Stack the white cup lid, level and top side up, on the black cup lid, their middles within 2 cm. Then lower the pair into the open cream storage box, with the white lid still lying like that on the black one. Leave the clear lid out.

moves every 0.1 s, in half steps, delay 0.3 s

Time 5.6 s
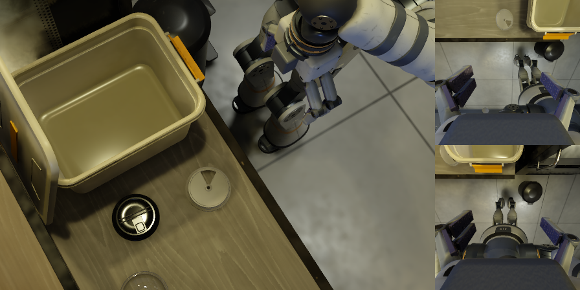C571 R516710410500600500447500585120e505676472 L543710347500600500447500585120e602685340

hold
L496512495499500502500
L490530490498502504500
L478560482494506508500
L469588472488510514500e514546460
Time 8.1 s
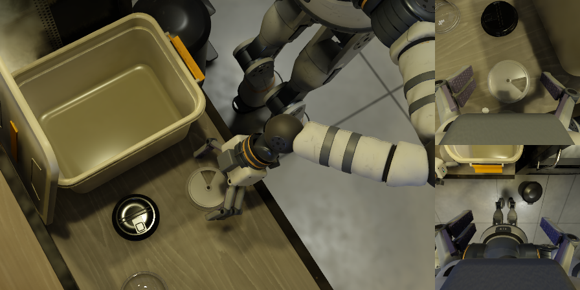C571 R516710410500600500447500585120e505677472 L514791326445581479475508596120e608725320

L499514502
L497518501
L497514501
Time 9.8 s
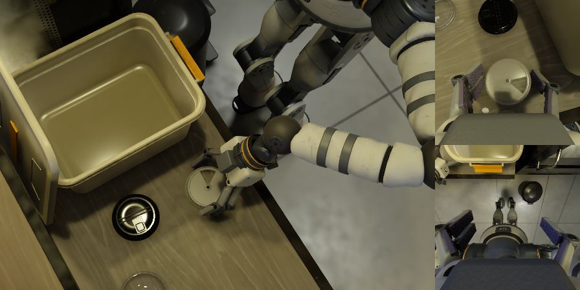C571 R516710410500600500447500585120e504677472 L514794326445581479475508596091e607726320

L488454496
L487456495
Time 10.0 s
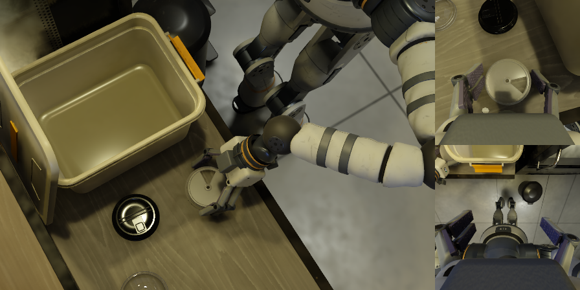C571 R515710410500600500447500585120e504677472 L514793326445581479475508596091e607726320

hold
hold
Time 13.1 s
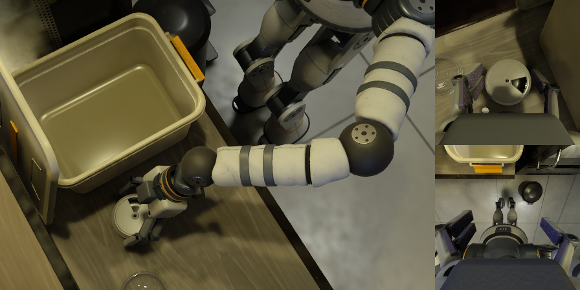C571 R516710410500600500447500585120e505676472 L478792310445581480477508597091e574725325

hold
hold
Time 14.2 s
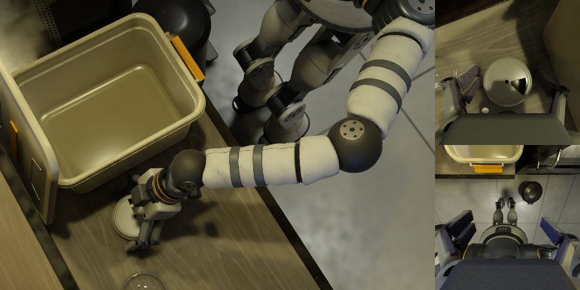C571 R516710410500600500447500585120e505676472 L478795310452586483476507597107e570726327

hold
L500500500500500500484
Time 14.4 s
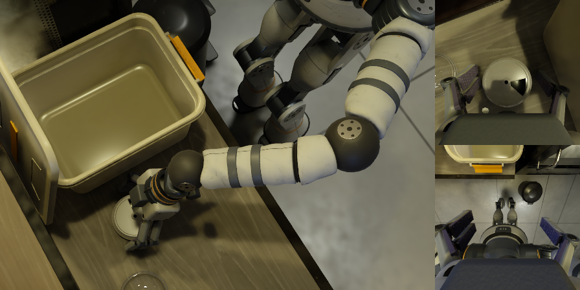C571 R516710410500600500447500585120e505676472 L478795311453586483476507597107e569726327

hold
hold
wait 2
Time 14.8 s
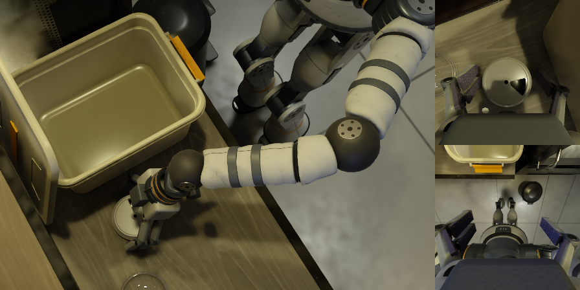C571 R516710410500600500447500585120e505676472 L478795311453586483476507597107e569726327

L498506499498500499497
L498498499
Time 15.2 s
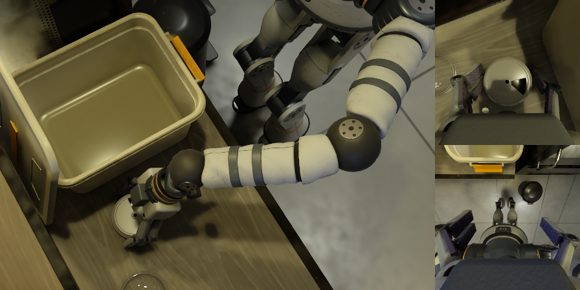C571 R516710410500600500447500585120e505676472 L478794311452586483476507597092e570726327

L496452512500500500500
L497456514
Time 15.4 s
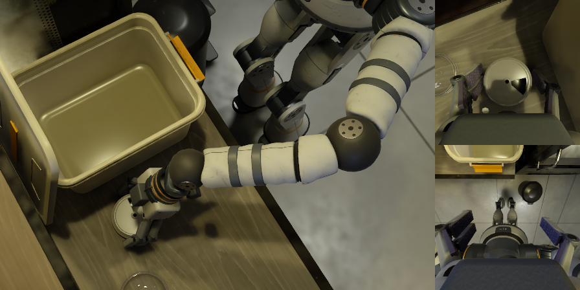C571 R515710410500600500447500585120e505676472 L478794311453586482476507597092e570726327

L497474510
hold
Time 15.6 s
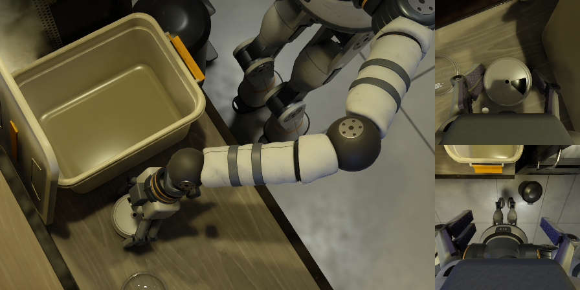C571 R516710410500600500447500585120e505676472 L477789311453586482476507597092e570723328

hold
hold
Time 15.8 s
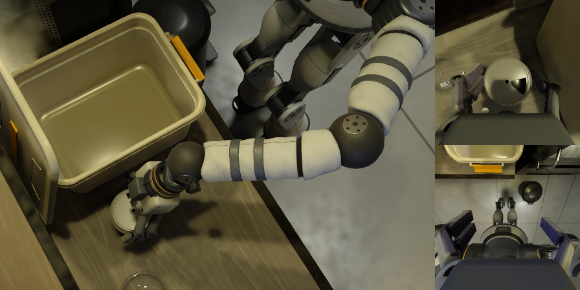C571 R516710410500600500447500585120e505676472 L477786312453586482476507597092e570722328

L506480494
L513458489
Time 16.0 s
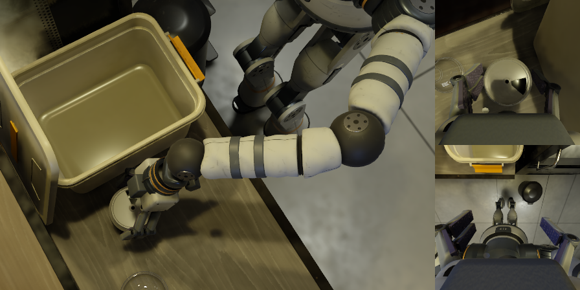C571 R516710410500600500447500585120e505676472 L477786313453586482476507597092e570722328

L521422482e526474493
L528400481500498500500e532466495
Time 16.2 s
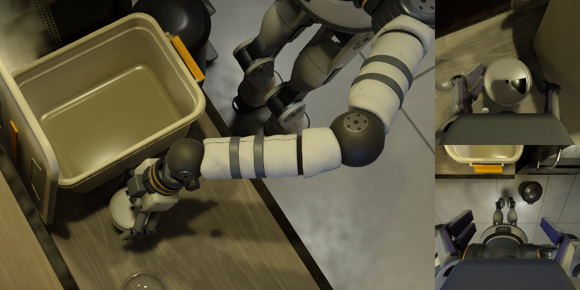C571 R515710410500600500447500585120e505676472 L478784312453586482476507597092e570721328

L529382484e532458499
L523378494501496498500e523454508
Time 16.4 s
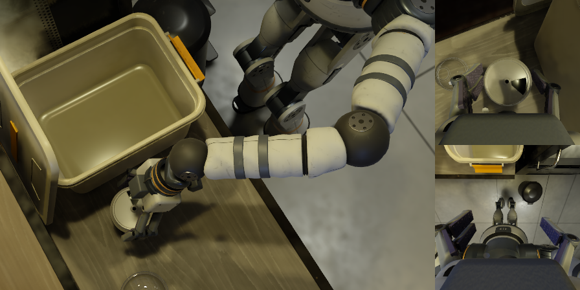C571 R516710410500600500447500585120e505676472 L479779311453586482476507597092e573719327

L510380519
L496392546501496498500
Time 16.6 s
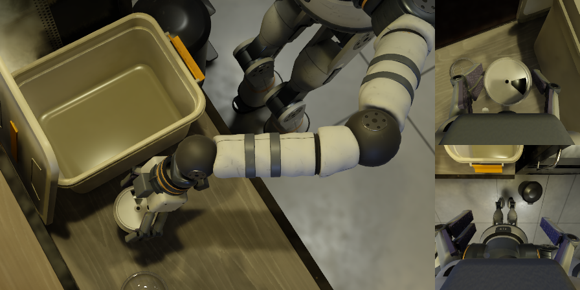C571 R516710410500600500447500585120e505676472 L482768309453586482475507597092e576715327

L478416576
L464444598500496500500
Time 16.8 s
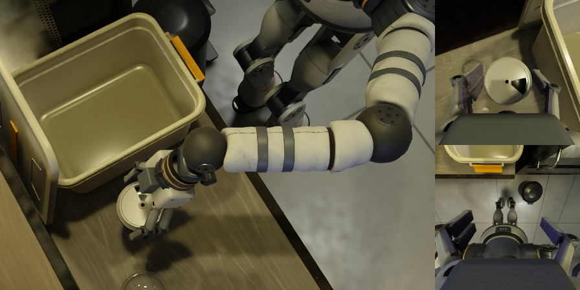C571 R516710410500600500447500585120e505676472 L484757310453586482474507596092e577711328

L453472611500496500500e450470539
L446490614500496500500
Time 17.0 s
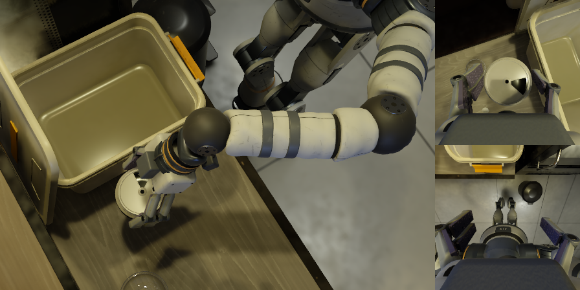C571 R516710410500600500447500585120e505676472 L482748316453586481473507596092e576706331

L446508614
L446524610500498500500
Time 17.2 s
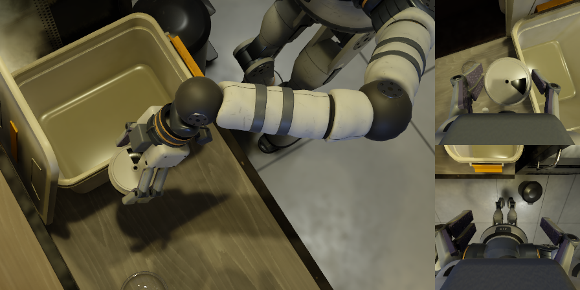C571 R516710410500600500447500585120e505676472 L478745326454586480472507596092e572702335

L452550599e443504540
L457578581500498500500e445524532
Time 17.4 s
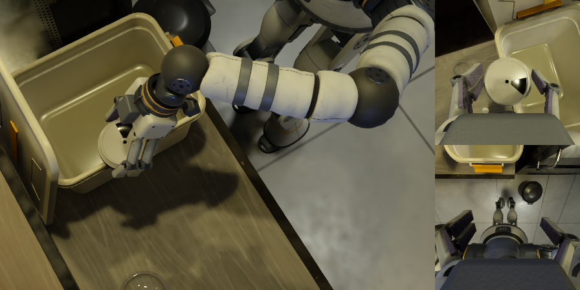C571 R516710410500600500447500585120e505676472 L473745337454587480471507595092e566700339

L468604556
L475612534
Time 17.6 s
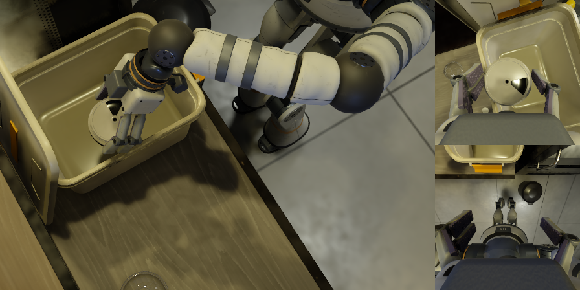C571 R516710410500600500447500585120e505676472 L468748347454586479470507595092e561700344

L484620521
L488618514e471552498
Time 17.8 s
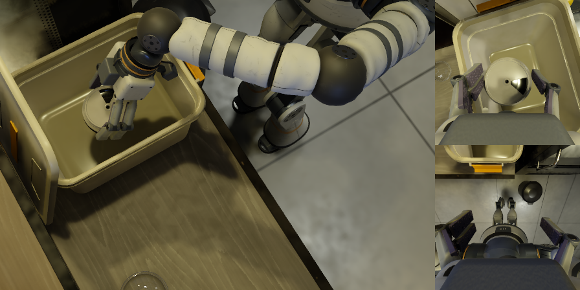C571 R515710410500600500447500585120e505677472 L464760354455587478469508595092e556703346

L491606509
L495592504
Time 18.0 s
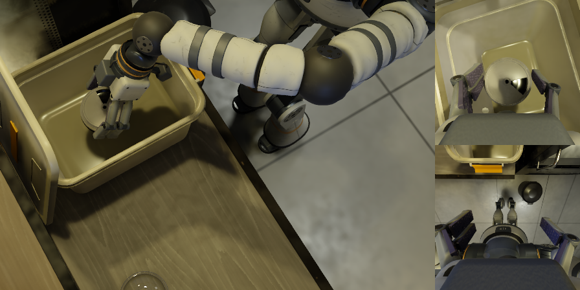C571 R516710410500600500447500585120e505677472 L463772356455587479470508595092e552707347

L498576504
L500560500
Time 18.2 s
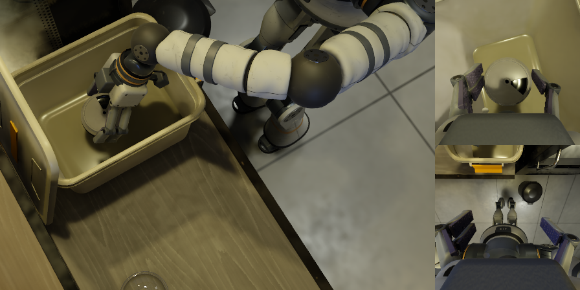C571 R516710410500600500447500585120e505676472 L462779356455587479470507595092e550712347

L500544500
L501530498
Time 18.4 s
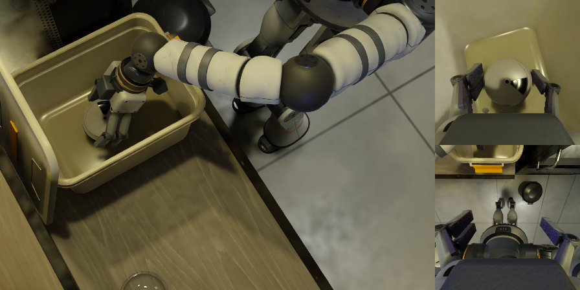C571 R516710410500600500447500585120e505676472 L462788357455587479470507595092e548715348

L500514500
hold
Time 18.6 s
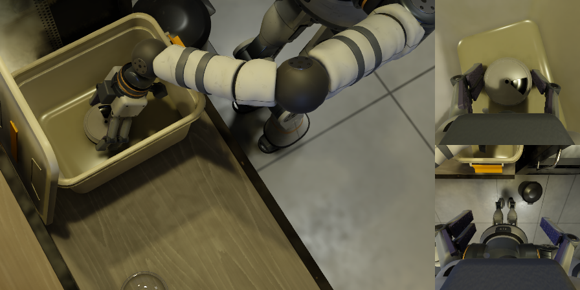C571 R516710410500600500447500585120e505676472 L462792357455587479470507595092e547717348

hold
L500502500500500500515
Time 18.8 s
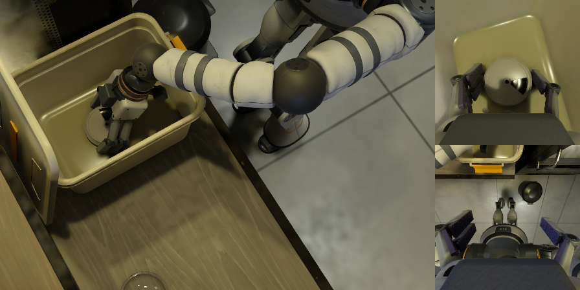C571 R516710410500600500447500585120e505676472 L462793357454586479470507595092e547718348

hold
hold
hold
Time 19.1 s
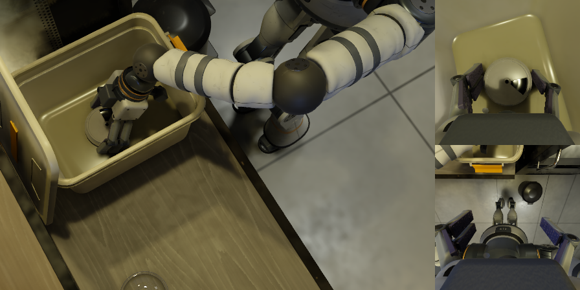C571 R516710410500600500447500585120e505676472 L462793357454586479470507595092e547718348

hold
hold
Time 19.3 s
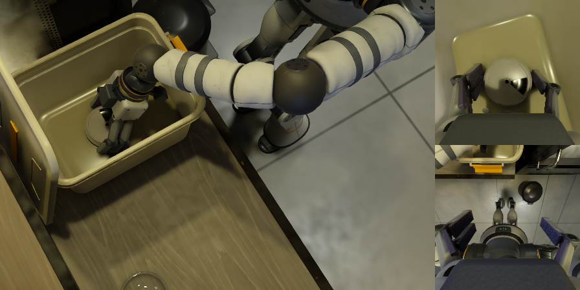C571 R516710410500600500447500585120e505677472 L462794357454586479470507595108e547718348

L500496500
L500484500
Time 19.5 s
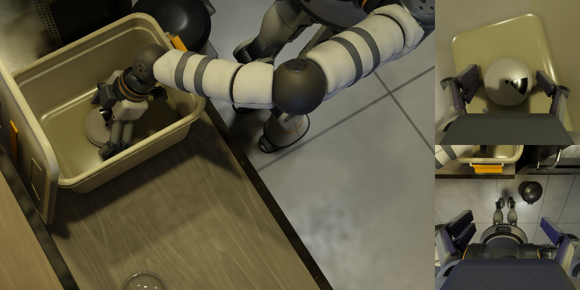C571 R516710410500600500447500585120e505676472 L462793357454586479470507595107e547718348

L500468500e507490495
L502438496
L506412494
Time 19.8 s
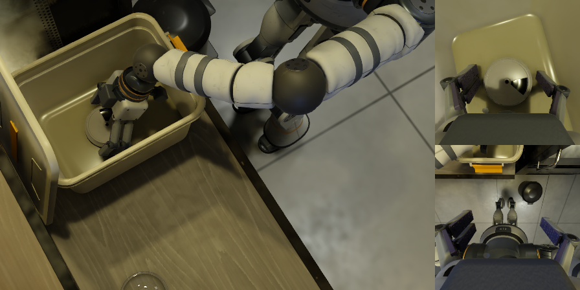C571 R516710410500600500447500585120e505676472 L462793357454586479470507595107e547717348

L507388490
L510382490e531450496
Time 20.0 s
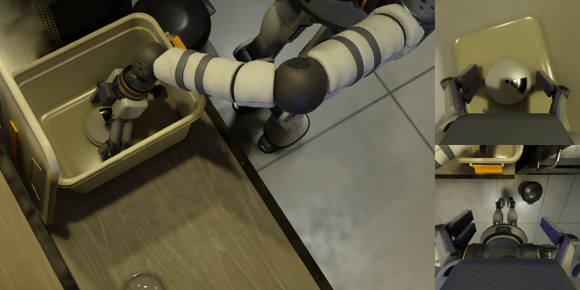C571 R515710410500600500447500585120e504677472 L462788357454586479470507595107e548716347

L512378486e531454496
L515376485e533456497
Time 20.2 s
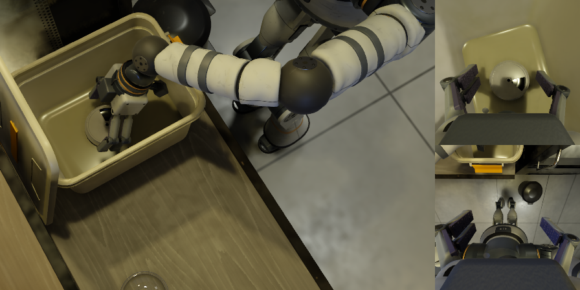C571 R516710410500600500447500585120e505677472 L462780356454586479470507595107e551710347

L522378489
L528380494500500500513
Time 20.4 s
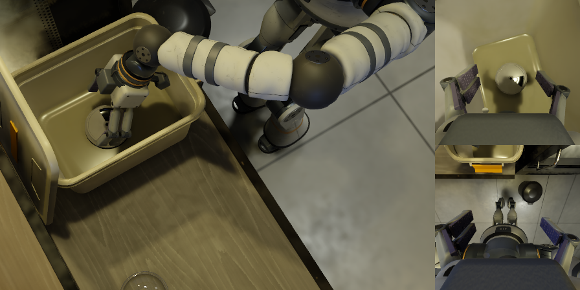C571 R516710410500600500447500585120e505676472 L463769355454586479470507595107e554706346

L533392502
L536408505
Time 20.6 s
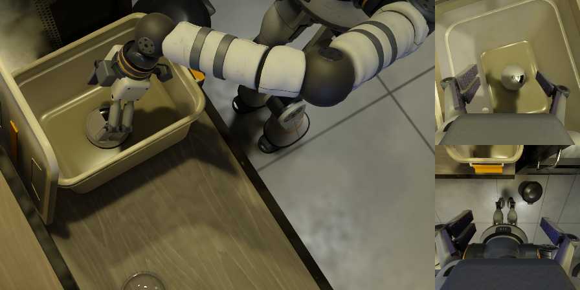C571 R515710410500600500447500585120e505677472 L465758354454586479470507595107e557702346

L530432507e524474501
L522456505
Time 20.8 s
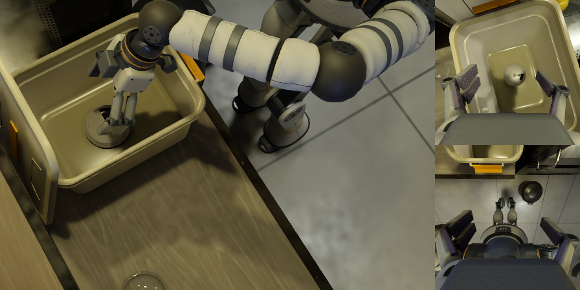C571 R516710410500600500447500585120e505677472 L468747353454586479470507595107e560697347

L510480503
hold
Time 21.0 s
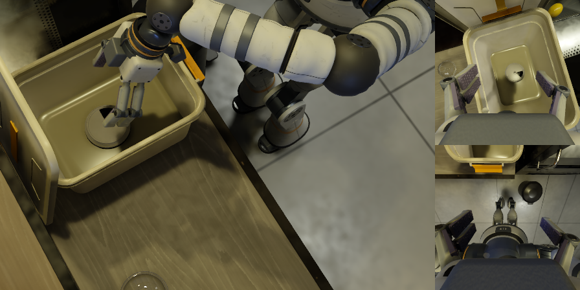C571 R516710410500600500447500585120e505676472 L472737354454586479470507595120e563694347

L500500500
hold
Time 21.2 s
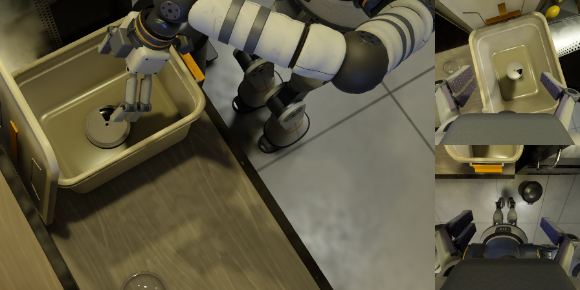C571 R516710410500600500447500585120e505676472 L473735354454586479470507595120e564693347

hold
hold
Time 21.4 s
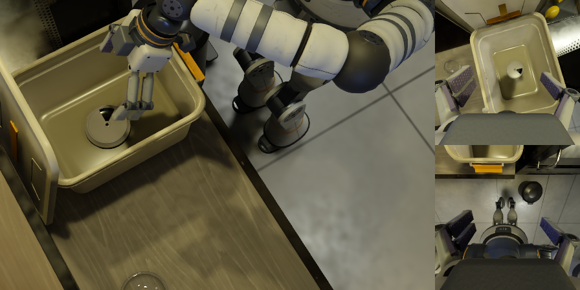C571 R516710410500600500447500585120e505676472 L473734355454586479470507595120e564693347

hold
hold
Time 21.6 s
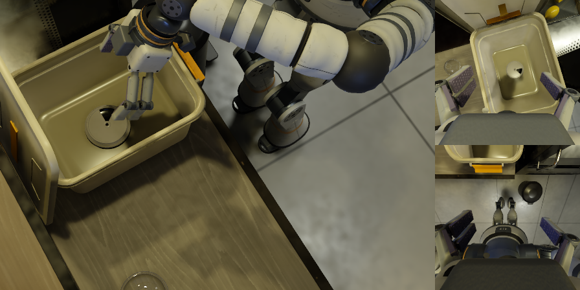C571 R516710410500600500447500585120e505676472 L473734355454586479470507595120e564693347

hold
hold
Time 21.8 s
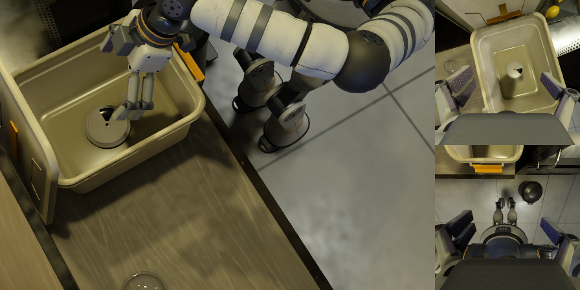C571 R516710410500600500447500585120e505676472 L473734354454586479470507595120e564693347

hold
hold
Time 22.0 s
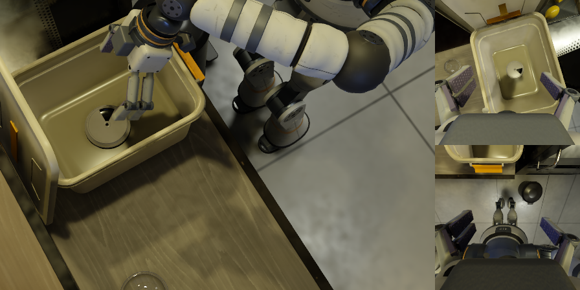C571 R516710410500600500447500585120e505676472 L473734354454586479470507595120e564693347

hold
hold
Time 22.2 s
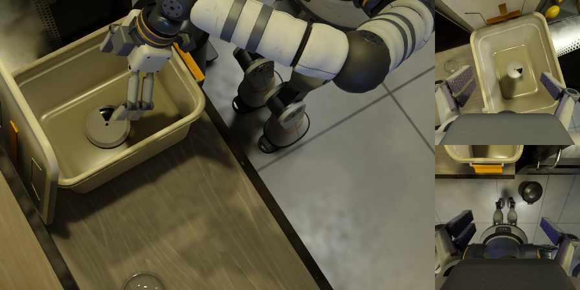C571 R516710410500600500447500585120e505676472 L473734354454586479470507595120e564693347

done
